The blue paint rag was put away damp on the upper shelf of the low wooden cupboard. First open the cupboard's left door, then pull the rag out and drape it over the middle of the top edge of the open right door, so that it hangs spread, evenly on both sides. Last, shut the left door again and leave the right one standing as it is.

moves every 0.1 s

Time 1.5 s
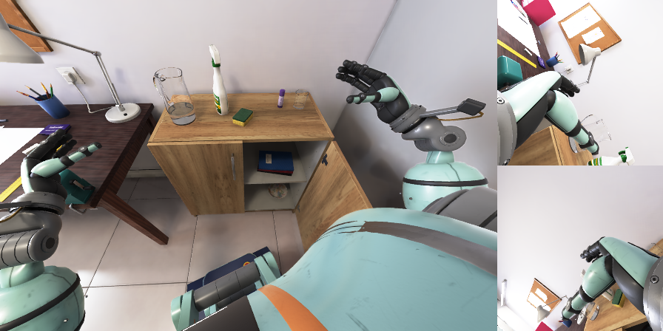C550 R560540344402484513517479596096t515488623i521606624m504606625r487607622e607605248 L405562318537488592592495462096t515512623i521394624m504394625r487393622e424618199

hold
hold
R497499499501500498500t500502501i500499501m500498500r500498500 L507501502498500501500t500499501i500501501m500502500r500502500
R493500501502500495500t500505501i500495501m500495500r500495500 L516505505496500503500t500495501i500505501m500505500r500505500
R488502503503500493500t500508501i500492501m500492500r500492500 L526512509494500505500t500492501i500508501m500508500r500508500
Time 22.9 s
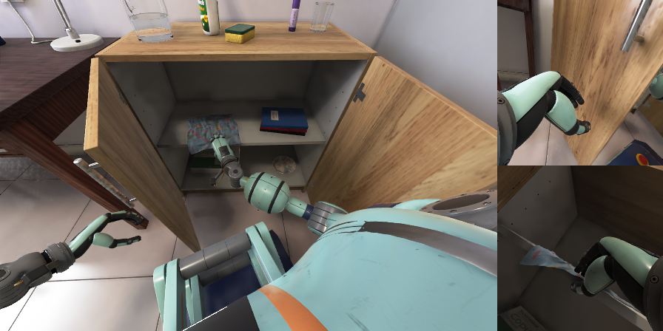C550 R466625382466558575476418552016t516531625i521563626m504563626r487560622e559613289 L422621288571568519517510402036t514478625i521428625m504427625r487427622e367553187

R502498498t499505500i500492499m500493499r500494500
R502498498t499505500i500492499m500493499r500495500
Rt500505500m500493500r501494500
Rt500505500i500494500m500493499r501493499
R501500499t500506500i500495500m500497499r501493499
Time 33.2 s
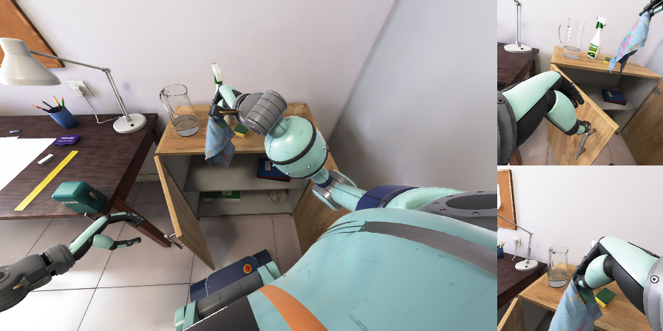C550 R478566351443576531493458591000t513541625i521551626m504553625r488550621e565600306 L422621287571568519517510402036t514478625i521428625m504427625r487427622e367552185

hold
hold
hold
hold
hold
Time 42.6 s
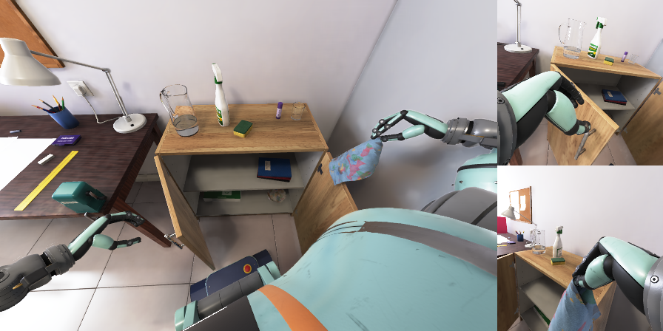C550 R599580343435575513464456582000t513541625i521551626m504553625r488550621e618596248 L422621287571568519517510402036t514478625i521428625m504427625r487427622e367552185

R501524480507507500500
R498521473508509500500
R496520471509510498500
R495521472509511498500
R494523474509512497500
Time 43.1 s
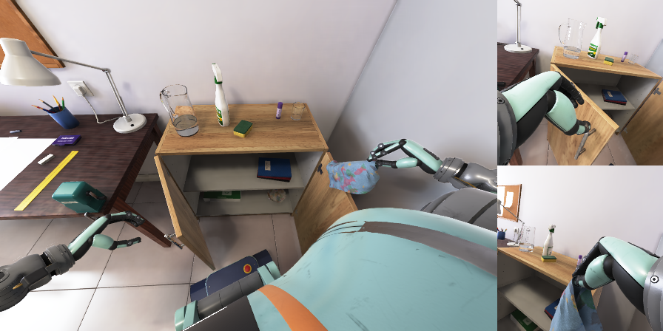C550 R598594330442573536478443579000t513541625i521551626m504553625r488550621e599608229 L422621287571568519517510402036t514478625i521428625m504427625r487427622e367552185

R494523475509513496500
R495519479507511497500
R496514484505508498500
R498508491503504498500
hold
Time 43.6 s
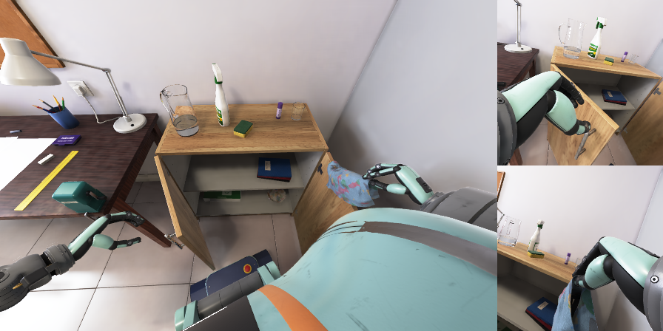C550 R596604321454570555488434575000t513541625i521551626m504553625r488550621e577613217 L422621287571568519517510402036t514478625i521428625m504427625r487427622e367552185

hold
R501500499
hold
hold
hold
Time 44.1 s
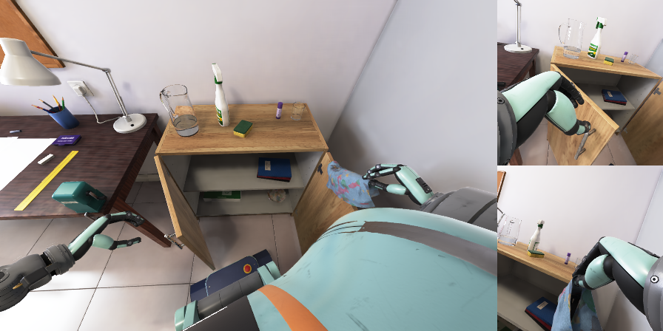C550 R596604321454570554488434575000t513541625i521551626m504553625r488550621e577613216 L422621287571568519517510402036t514478625i521428625m504427625r487427622e367552185

hold
hold
hold
hold
hold
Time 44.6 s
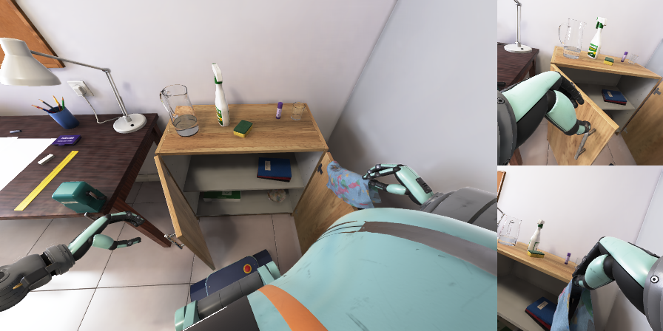C550 R596604321454570554488434575000t513541625i521551626m504553625r488550621e577613216 L422621287571568519517510402036t514478625i521428625m504427625r487427622e367552185

hold
hold
hold
hold
hold
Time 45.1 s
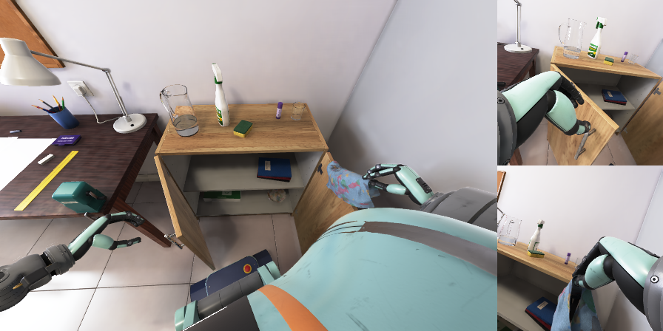C550 R596604321454570554488434575000t513541625i521551626m504553625r488550621e577613216 L422621287571568519517510402036t514478625i521428625m504427625r487427622e367552185

hold
hold
hold
hold
hold
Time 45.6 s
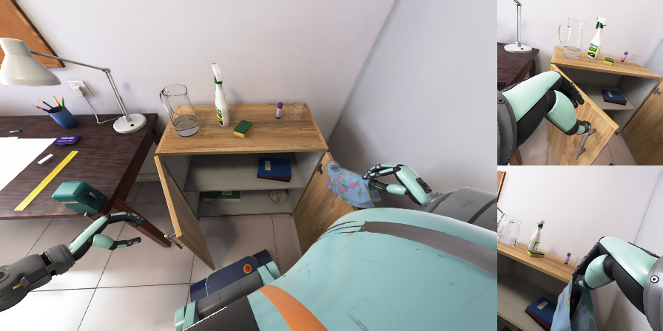C550 R596604321454570554488434575000t513541625i521551626m504553625r488550621e577613216 L422621287571568519517510402036t514478625i521428625m504427625r487427622e367552185

hold
hold
hold
hold
hold
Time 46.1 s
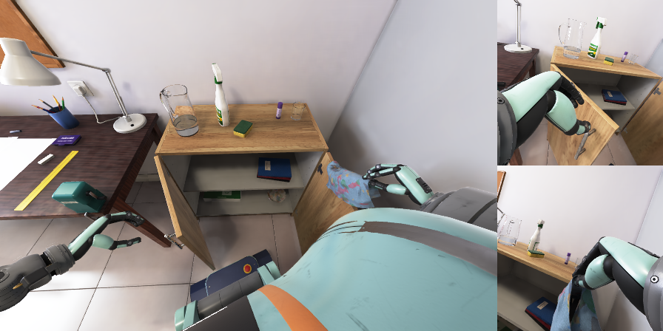C550 R596604321454570554488434575000t513541625i521551626m504553625r488550621e577613216 L422621287571568519517510402036t514478625i521428625m504427625r487427622e367552185

hold
hold
hold
hold
hold
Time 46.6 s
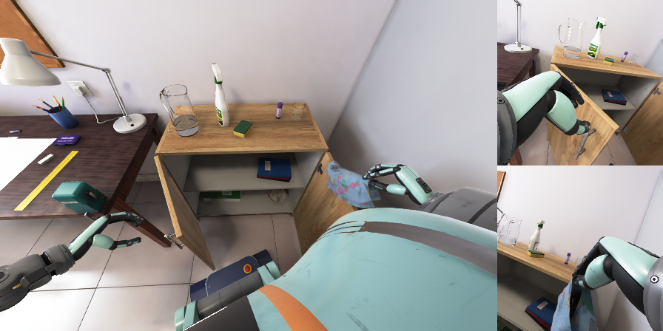C550 R596604321454570554488434575000t513541625i521551626m504553625r488550621e577613216 L422621287571568519517510402036t514478625i521428625m504427625r487427622e367552185

hold
hold
hold
hold
hold
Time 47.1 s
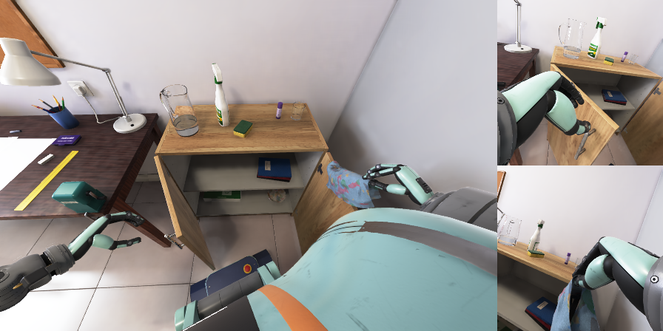C550 R596604321454570554488434575000t513541625i521551626m504553625r488550621e577613216 L422621287571568519517510402036t514478625i521428625m504427625r487427622e367552185

hold
hold
Re506498499
Re516490489
Re523484483
Re526481483
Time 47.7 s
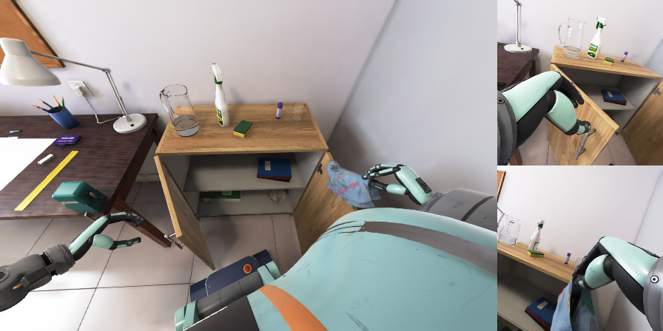C550 R596604321454570554488435575000t513541625i521551626m504553625r488550621e583608211 L422621287571568519517510402036t514478625i521428625m504427625r487427622e367552185

Re526480485
Re527479487
Re528478489
Re528478492
R501500498501501501500e527477494
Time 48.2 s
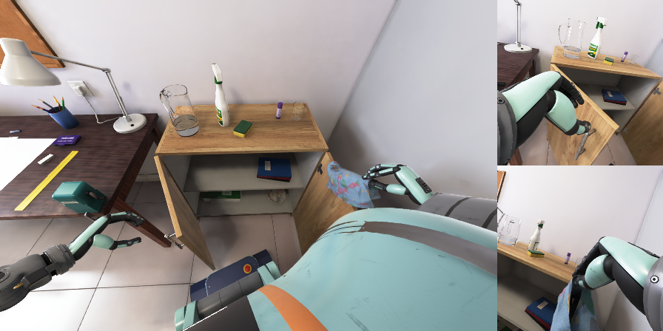C550 R596604321454570554488434575000t513541625i521551626m504553625r488550621e596596201 L422621287571568519517510402036t514478625i521428625m504427625r487427622e367552185

Re527476496
R500500498500502501500e521481499
R498501497500504504500e508492499
R496501495500507507500
R495502493500510509500
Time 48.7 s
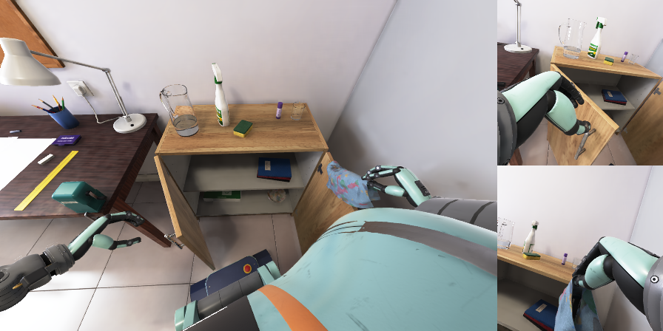C550 R595604321454568557495434575000t513541625i521551626m504553625r488550621e599588195 L422621287571568519517510402036t514478625i521428625m504427625r487427622e367552185

R494502492500512511500
R493502492500513512500
R494505492500512510500
R496512490499508508500
R499519487498505506500e495498496
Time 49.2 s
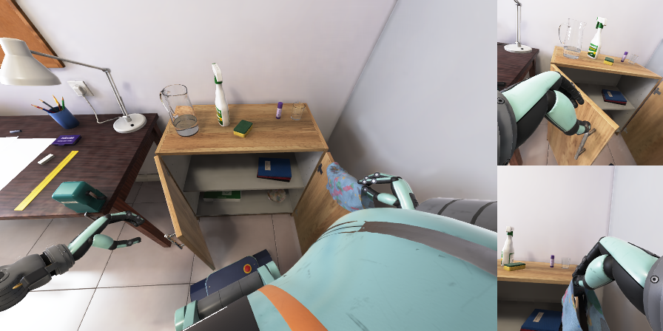C550 R591607317455559567526436573000t513541625i521551626m504553625r488550621e584591188 L422621287571568519517510402036t514478625i521428625m504427625r487427622e367552185

R503525486497501502500e505494498
R506527486497499499500e511494501
R508527487496498498500
R509524488495497497500
R510518490495497496500
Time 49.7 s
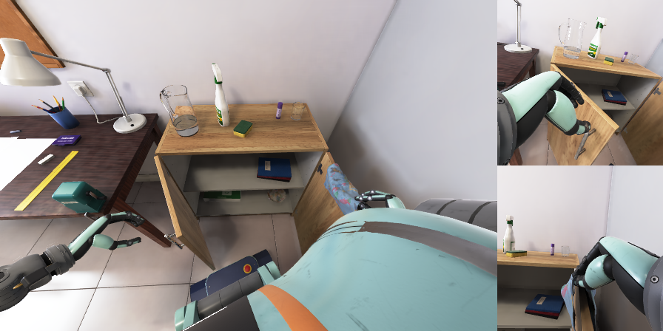C550 R594621310455563563524441577000t513541625i521551626m504553625r488550621e583589186 L422621287571568519517510402036t514478625i521428625m504427625r487427622e367552185

R510514492495498495500
R510511493495498496500
R507508495496498497500
hold
R501501498
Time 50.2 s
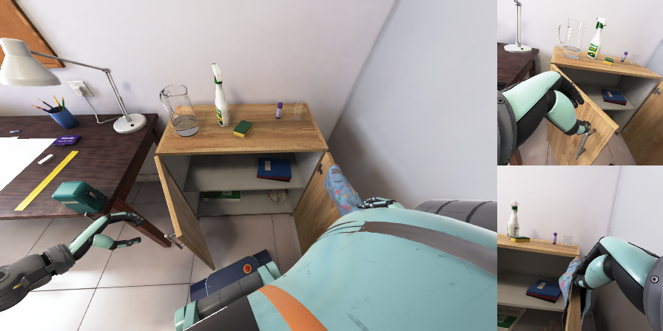C550 R598626307457571556518446582000t513541625i521551626m504553625r488550621e587586186 L422621287571568519517510402036t514478625i521428625m504427625r487427622e367552185

hold
hold
hold
R501499499m500496498 L500504500500499500500
R501498499t503507497i499497499m500502499r500506501 L499508502500497499500
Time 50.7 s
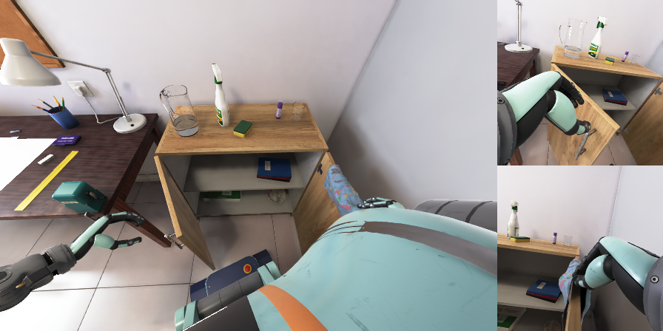C550 R598626307457571556518446582000t513541625i521551626m504553625r488550621e587586186 L422622288571568520518510402036t514478625i521428625m504427625r487427622e367553186

Rt502491500i500512501m500513500r500512501 L499511504500496498500
Rt502479500i500522500m500519500r500523501 L499513506499495497500
R501499495t502477500i500521500m500517500r500518500 L499515507499493497500
R502498491501499499500t501485500i500515499m500510500r500512500 L498518509500492497500
R503498489501498498500i500506499r500505500 L499521510499491496500
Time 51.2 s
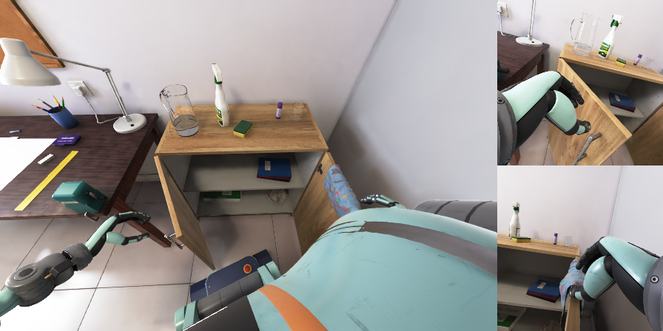C550 R598625305457571556517445582039t515520624i521574626m504574625r487573622e586586185 L421631294572564528531507405036t514478625i521428625m504427625r487427622e369562188

R503497489501498498500t500499500i500502499 L499522510499490495500
R504496487500498498500e507492497 L500522512499491496500
R505492486500497498500e513485495 L501522512499491496500
R507482485498496496500e517479494 L503520512500492496500
R508473486496494494500e516479494 L506519511499493497500
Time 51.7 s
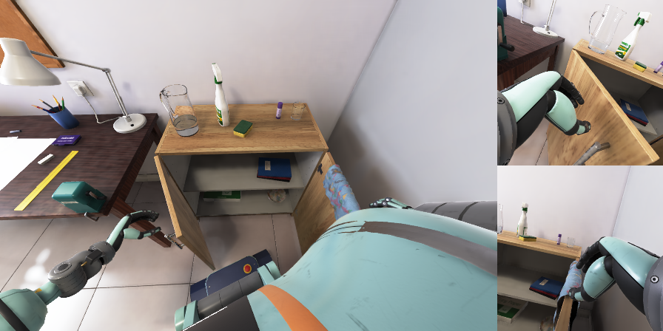C550 R601619298459575552508446584040t515519624i521575625m504574625r487575622e587579181 L422642302572558538546502411036t514478625i521428625m504427625r487427622e375576191

R508467488495493494500e517480497 L507515509499494498500
R509466491495494495500e516485500 L507510508500496499500
R507473493495496496500e513492503 L509508506
R505482495496497497500e511497504 L509506504
R503491497 L505502501
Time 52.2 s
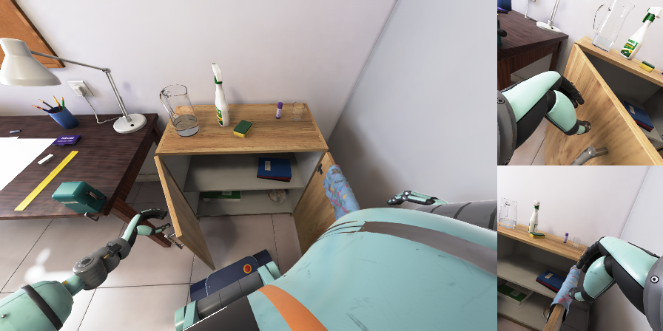C550 R604605294461582542496453588040t515519624i521575625m504574625r487575622e590573179 L426648306570558542551500414036t514478625i521428625m504427625r487427622e378583195

hold
hold
R501500498
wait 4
L505500501
L510500504500499500500
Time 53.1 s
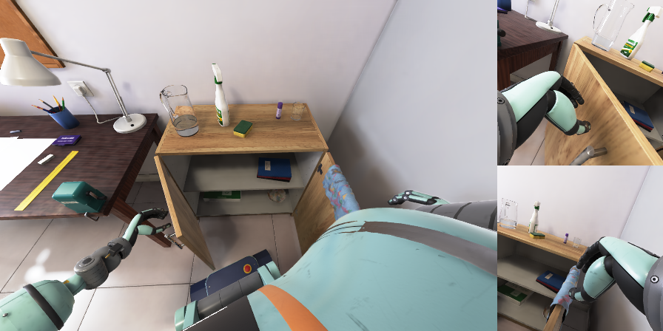C550 R604605294461582542496453588040t515519624i521575625m504574625r487575622e590573179 L427648307570558542550501414036t514478625i521428625m504427625r487427622e378583196

R501500499 L513500506500498500500
L514500506500497500500
L520500508500495500500
L524499512500493500500
L528499516500492500500i501499500
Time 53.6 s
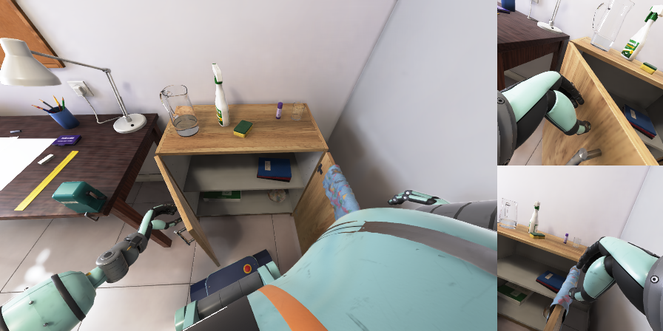C550 R604605294461582542496453588040t515519624i521575625m504574625r487575622e590573179 L436647312567557547557500418036t514478625i521428625m504427625r487427622e381588202

L529500519500491500500
L529500520500490500500
L527500522500490500500
L526500524500490500500e526520532
L525500525500491500500
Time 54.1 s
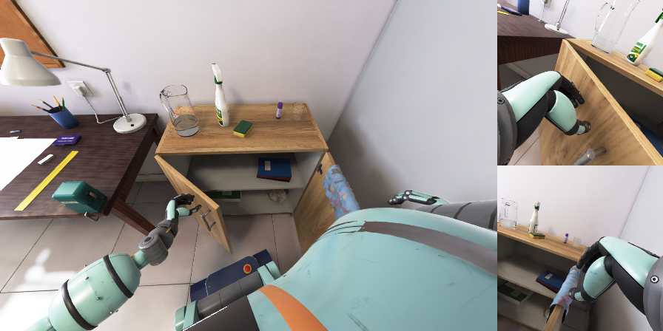C550 R604605294461582542496453588040t515519624i521575625m504574625r487575622e590573179 L451648325557557559572500430036t514478625i521427625m504427625r487427622e394600214

L523499526500491501500
L522499527500490501500
L520499529500490500500e534512534
L518499529500490500500e533508535
L515499530500491500500
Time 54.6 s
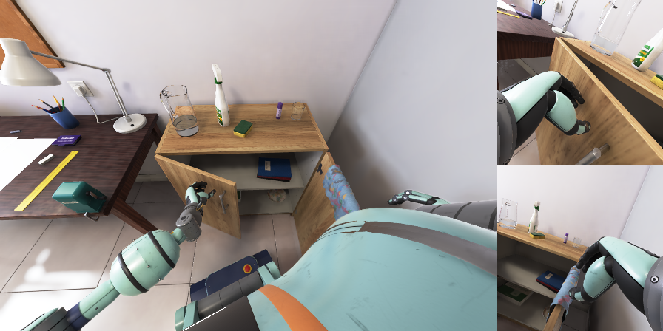C550 R604605294461582542496453588040t515519624i521575625m504574625r487575622e590573179 L461648340547557567582500443036t514478625i521427625m504427625r487427622e411609230

L514499529500491500500
L511499525500492500500
L508499521500493500500
L505498518500494501500
L505498515500495501500
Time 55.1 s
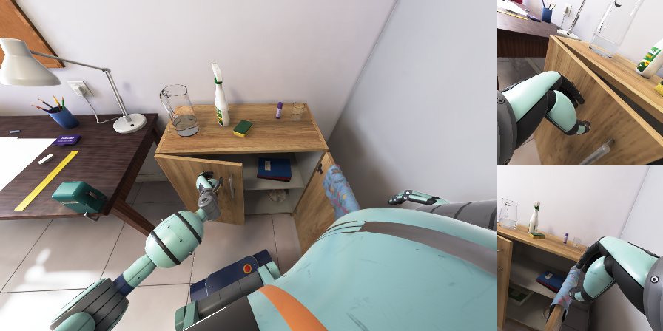C550 R604605294461582542496453588040t515519624i521575625m504574625r487575622e590573179 L467648356535558574590500457036t514478625i521427625m504427625r487427622e426610241

L504499514500496500500e516493521
L504500515500496500500e516492521
L503499515500496500500e518492521
L503499514500496500500e519492520
L502498513500496500500e516490520
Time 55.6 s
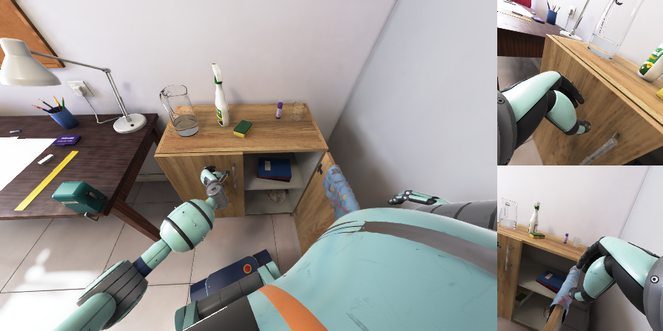C550 R604605294461582542496453588040t515519624i521575625m504574625r487575622e590573179 L469648365529558576593500464036t514478625i521427625m504427625r487427622e435607249

L502499511500496500500e513489520
L501499506
hold
hold
hold
L500499498
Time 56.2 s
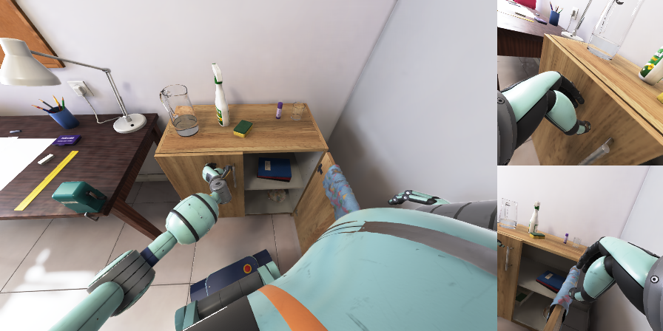C550 R604605294461582542496453588040t515519624i521575625m504574625r487575622e590573179 L469648368527558577595500468036t514478625i521427625m504427625r487427622e437605253

hold
hold
L500498498
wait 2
L501498499
hold
Rt500496500i500503500m500504500r500504500 L501497496t501504500i500497500m500497500r500497500
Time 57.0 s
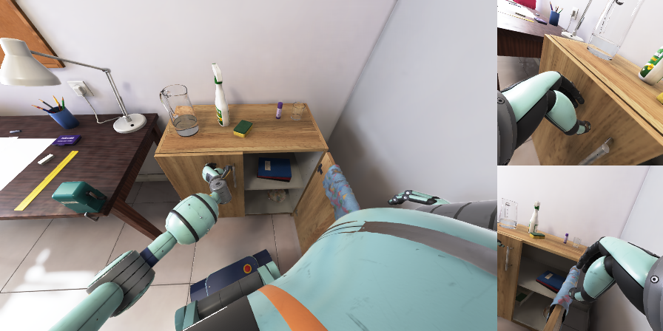C550 R604605294461582542496453588040t515519624i521575625m504575625r487575622e590573179 L469647368527558577595500468037t514479625i521427625m504427625r487427622e437605253

Rt500493500i500507500m500507500r500507500 L500495490t501507500i500493500m500494500r500493500
Rt500490500i500510500m500510500r500510500 L500492482t500510500i500491500m500491500r500490500
Rt500489500i500511500m500510500r500511500 L501487474t500511500i500490500m500490500r500489500
Ri500507500m500507500 L502483469i500492500m500492500r500492500
Rt500496500 L502478468t500505500e485504486
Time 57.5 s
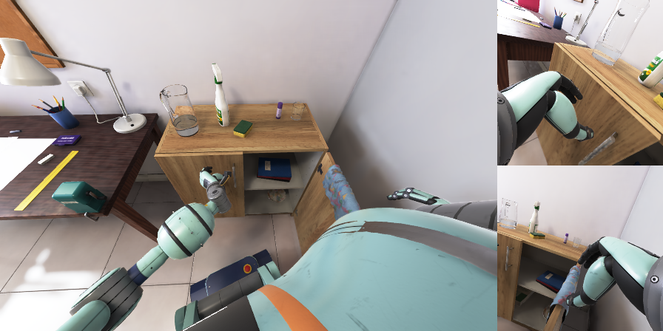C550 R604605294461582542496453588065t515507624i521587625m504587625r487588622e590573179 L469642357527558577595500468061t515491625i522415625m504415625r487414622e431609245

L502476469e485502489
L502476473e488501491
L502479478e492500494
L501484485e495499498
L501491491e497499501
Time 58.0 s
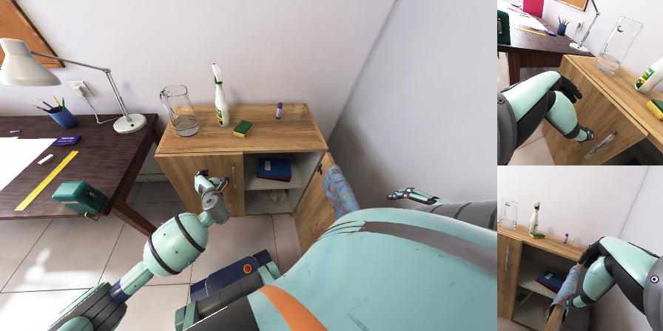C550 R604605294461582542496453588068t515505624i521588625m504588625r487589622e590573179 L470630344527558577595500468065t515493625i522413625m504414625r487413622e425611239

L501496495
hold
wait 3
L501499500
hold
hold
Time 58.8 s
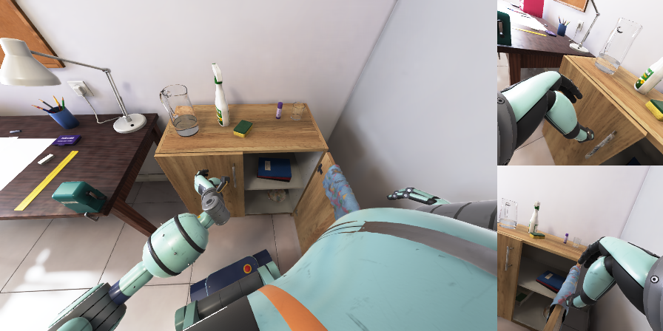C550 R604605294461582542496453588068t515505624i521588625m504588625r487589622e590573179 L470630343527558577595500468065t515493625i522413625m504414625r487413622e425611238

hold
hold
hold
hold
hold
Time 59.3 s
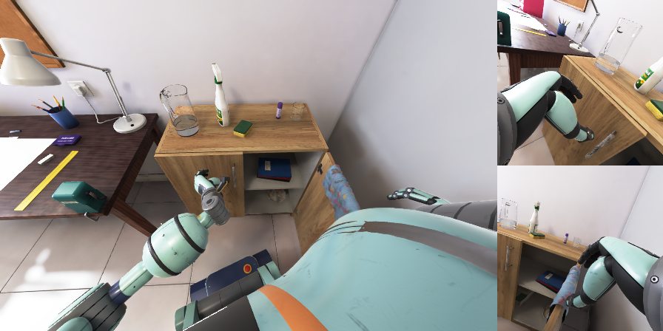C550 R604605294461582542496453588068t515505624i521588625m504588625r487589622e590573179 L470630343527558577595500468065t515493625i522413625m504414625r487413622e425611238

hold
hold
hold
hold
hold
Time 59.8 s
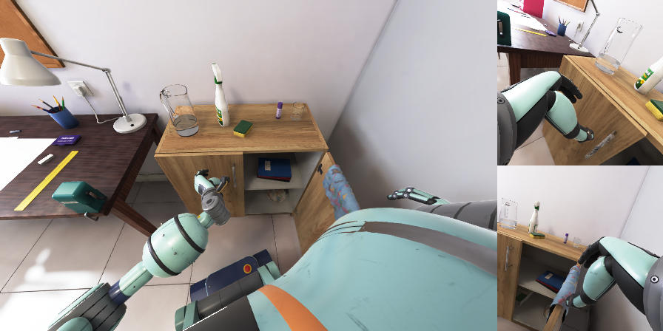C550 R604605294461582542496453588068t515505624i521588625m504588625r487589622e590573179 L470630343527558577595500468065t515493625i522413625m504414625r487413622e425611238

done
